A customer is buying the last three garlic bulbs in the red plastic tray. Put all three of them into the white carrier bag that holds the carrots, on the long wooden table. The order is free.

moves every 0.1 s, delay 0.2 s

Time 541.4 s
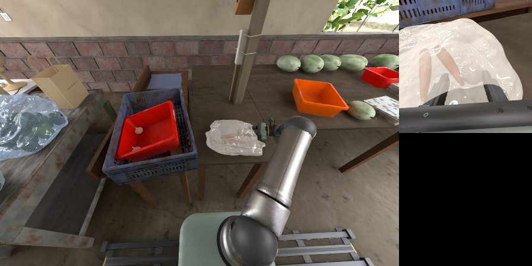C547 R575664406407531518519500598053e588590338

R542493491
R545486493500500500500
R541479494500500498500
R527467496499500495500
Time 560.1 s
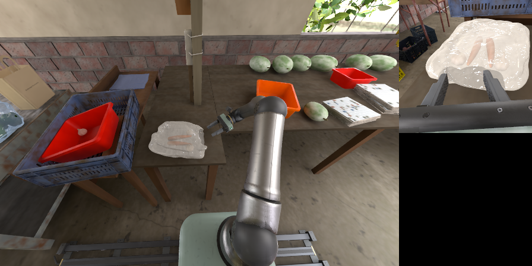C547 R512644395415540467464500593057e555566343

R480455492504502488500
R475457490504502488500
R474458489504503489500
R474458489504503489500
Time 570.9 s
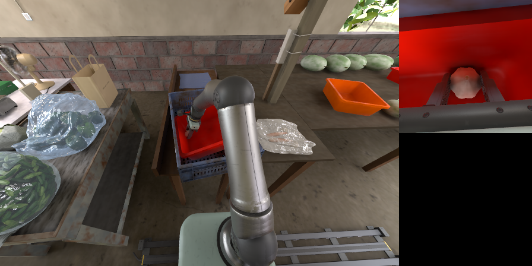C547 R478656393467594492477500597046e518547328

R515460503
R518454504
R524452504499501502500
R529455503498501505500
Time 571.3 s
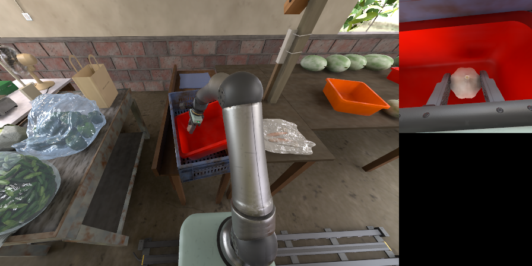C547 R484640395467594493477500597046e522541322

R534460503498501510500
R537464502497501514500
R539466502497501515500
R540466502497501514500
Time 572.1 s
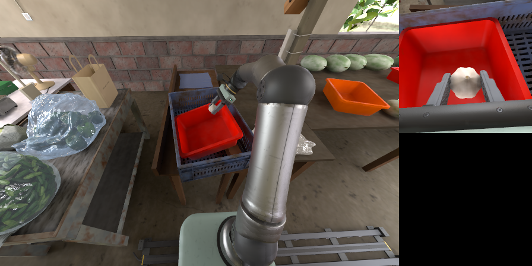C547 R518605397434574488482500598046e543537317

R510491500499500504500
hold
hold
R500500500
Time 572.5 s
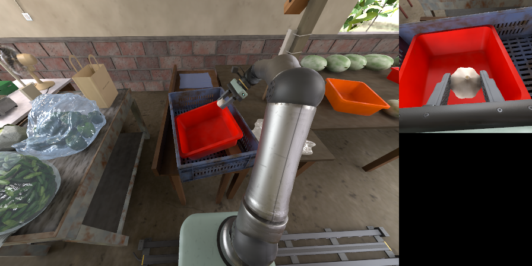C547 R522602397430571487482500598046e547538318

hold
B500496500
B500489500
B500481500
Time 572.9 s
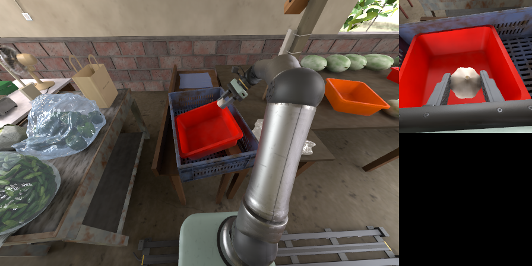C547 R523602397431571487482500598046e547538318

B500473500
R500500500 B500465500
B500458500
B500452500
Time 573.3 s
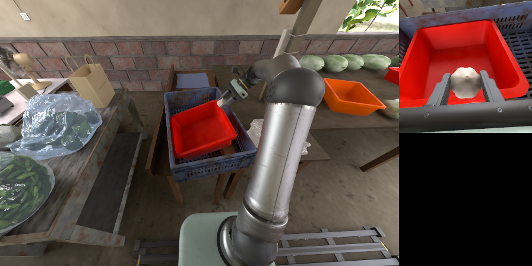C547 R522602397431571487482500598046e547538318

B500447500
B500443500
B500438500
B500435500
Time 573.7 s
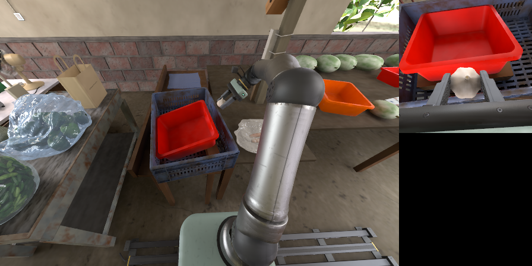C547 R522602397431571487482500598046e543538318

B500433500
B500432500
B500431500
B500432500
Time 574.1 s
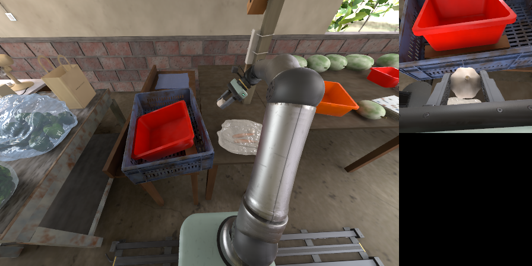C547 R522602397431571487482500598046e547538318

B500434500
B500436500
B500439500
B500443500
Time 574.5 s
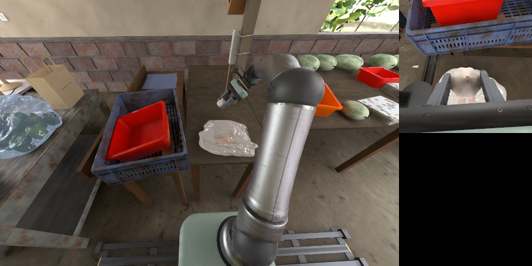C547 R522602397431571487482500598046e547538318

B501448500
B501454500
B499460500
B499467500
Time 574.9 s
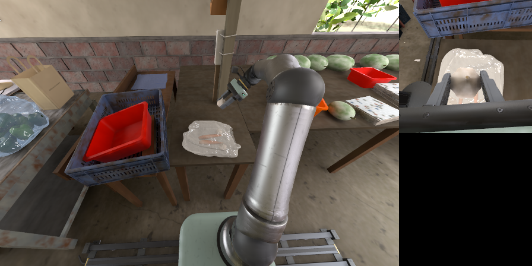C547 R522602397431571487482500598046e546538318

B501474500
B501482500
B500490500
hold
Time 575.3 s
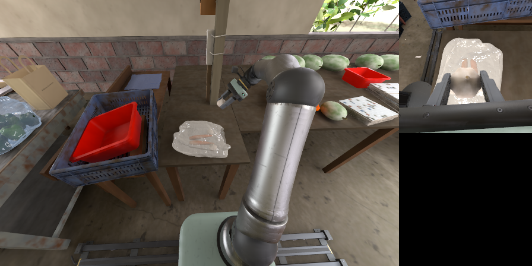C547 R522602397431571487482500598046e546538318

hold
hold
hold
hold
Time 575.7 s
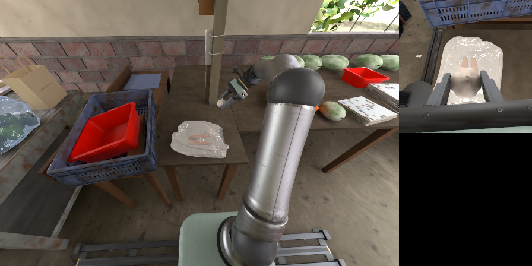C547 R522602397431571487482500598046e547538318

hold
R507509501500500502500
R515520502499501505500
R523529503498502508500
R527535503499502509500
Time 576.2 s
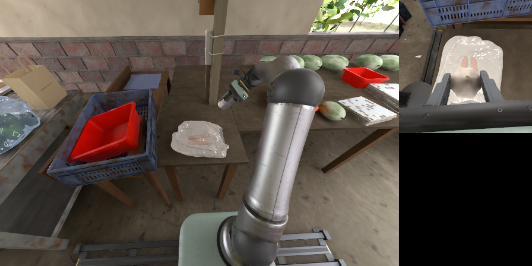C547 R525606397428568487482500598046e549540320

R529538503499502509500
R529539503499502509500
R527540503499501510500
R524542503498501510500
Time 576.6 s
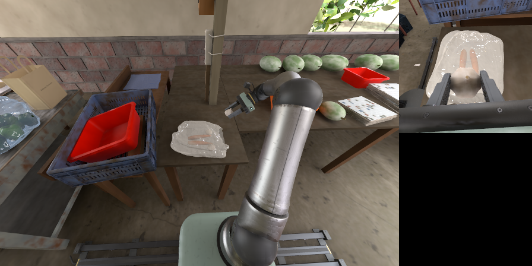C547 R538622399419557488485500599046e559550328

R519544502498501510500
R514545501499501510500
R510546501499501510500
R507545501499500510500
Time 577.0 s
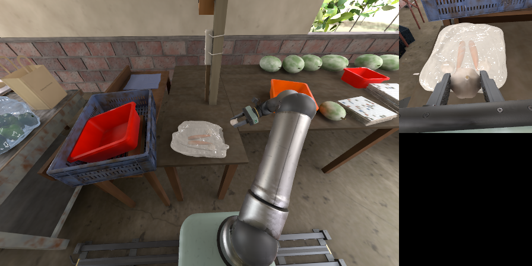C547 R547642400411543488486500599046e571567337

R505535501499500508500
R503524500499500505500
R501512500
hold
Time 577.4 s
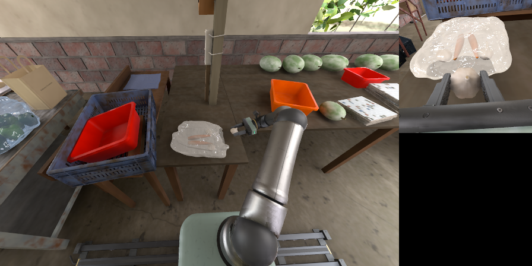C547 R549658400406532487486500599046e577583342

hold
hold
R490503498
R480505495500501500500
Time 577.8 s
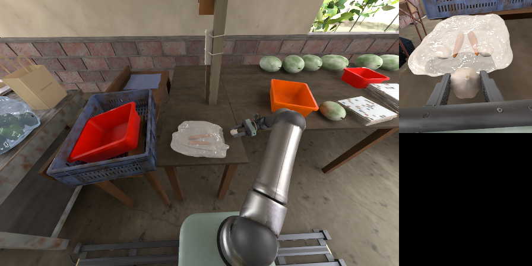C547 R549659400406532487486500599046e577584343

R474506494
R473507494500501500500
R474509496
R477509496
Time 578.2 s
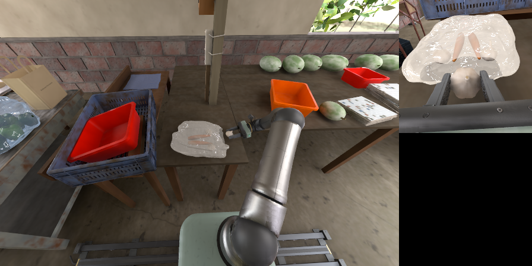C547 R539661398406531488488500599046e574580343

R479508497
R479507498
R478506498
R478503497
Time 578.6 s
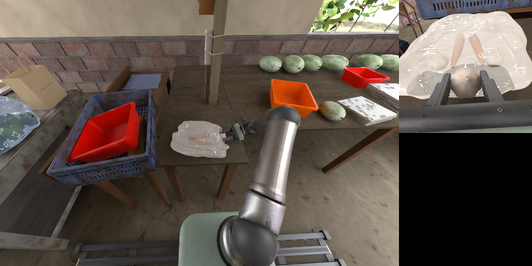C547 R529665396406531488488500599046e570579344

R478499497
R478497497
R478497497
R479497498
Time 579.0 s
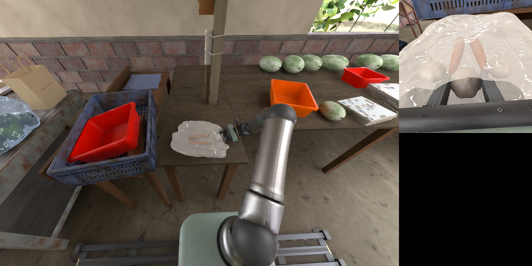C547 R517665395406531488488500599046e566577345

R480498498
R483499498500501500511
R490499499
hold
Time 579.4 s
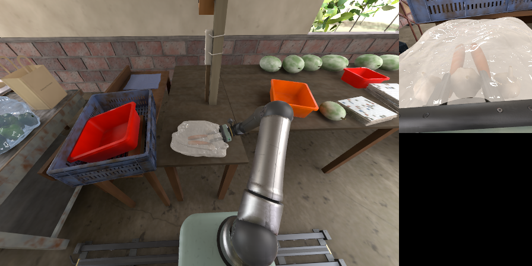C547 R510664394406531489488500599057e563575345

hold
hold
R502500500
R510500501
R520499502
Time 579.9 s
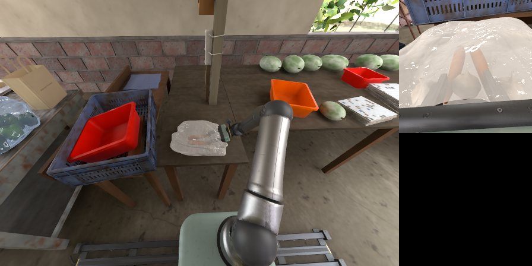C547 R509664394406531489489500599057e563574345

R528499503
R532499504
R535498504
R537496505
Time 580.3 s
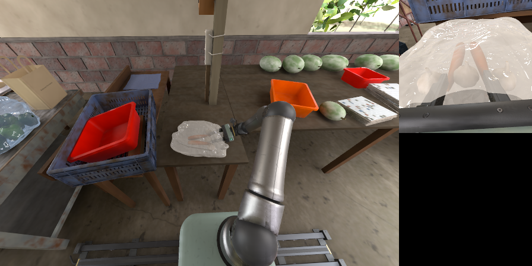C547 R521664395406531489488500599057e567576344

R541493505
R544489505
R539480504500499498500
R532471504500499496500
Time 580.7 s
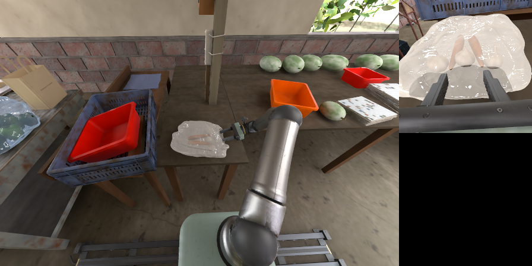C547 R536661397406531489489500599057e574579342

R525464503501500495500
R519462502501500495500
R512470501500500496500
R507480501500500497500
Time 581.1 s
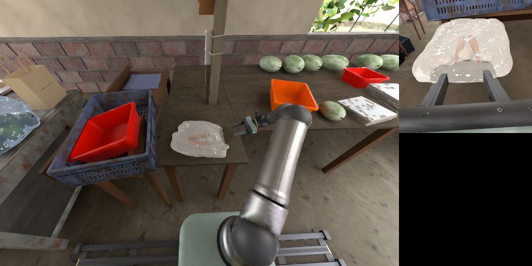C547 R551646399408538489488500599057e575571338

R504490501
R501496500
hold
hold
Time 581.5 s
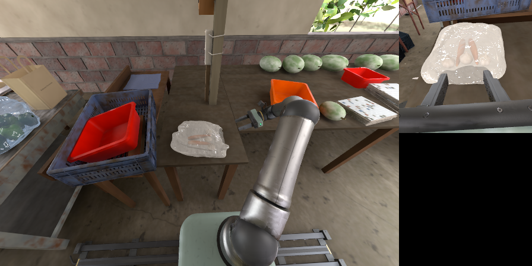C547 R553640399409541489488500599057e575568336

hold
hold
hold
hold
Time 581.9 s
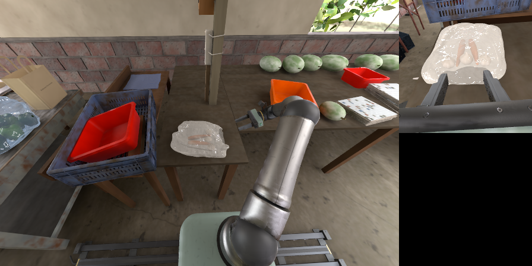C547 R553640399409541489488500599057e575568336

hold
hold
hold
hold
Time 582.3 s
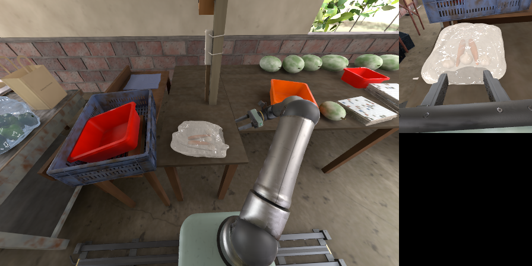C547 R553640399409541489488500599057e575568336

done
